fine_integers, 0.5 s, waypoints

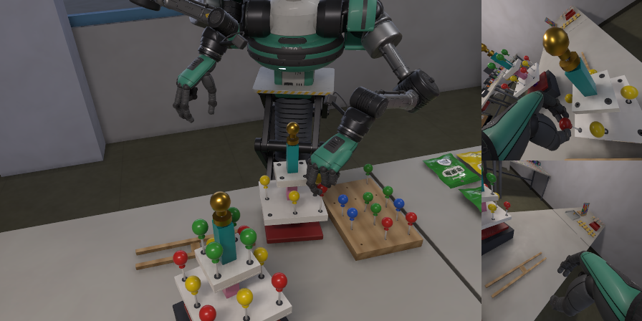R 507 -189 323, 6 6 -100, 70 -71 0, 45, tips 15 17 125, 23 77 125, 7 77 125, -10 41 66, -22 39 59. L 575 121 178, 0 0 -100, -68 73 0, 17, tips 15 -29 124, 25 -61 126, 7 -62 125, -10 -43 56, -22 -42 51. Base. Camera 1322 111 754, -80 -20 -56, -21 98 -6
50671,-18858,32291,-28759,-11756,-1263,4518,1487,1687,12450,2332,7684,12540,672,7725,12499,-1013,4063,6557,-2170,3932,5938,57517,12136,17795,11525,-29210,-3,1712,1465,-2898,12432,2466,-6068,12581,670,-6152,12537,-1018,-4266,5600,-2197,-4167,5077,0,0,0

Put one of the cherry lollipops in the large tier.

50686,-18837,32279,-28760,-11757,-1263,4503,1484,1669,12432,2364,7641,12560,664,7635,12505,-1019,4054,6544,-2124,3928,5912,57501,12187,17291,11526,-29206,-4,232,1670,-4403,12015,2267,-5151,12290,629,-5415,12251,-971,-4121,5737,-2158,-4168,5074,1,-6,2
